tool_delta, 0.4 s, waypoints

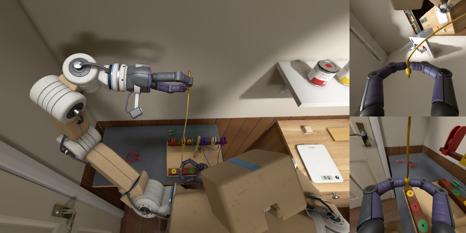R 25 859 287, -92 28 28, 29 0 96, 5, tips 0 -12 128, 0 9 129. L 41 299 297, 98 17 3, -16 86 49, 4, tips 0 12 129, 0 -9 130. Base. Camera 1012, 0 82 57, 100 0 0

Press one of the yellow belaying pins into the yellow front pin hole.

R486509529491500502495t500517488i500475480 L507558502502494500496t500484491i500527475 B500500500
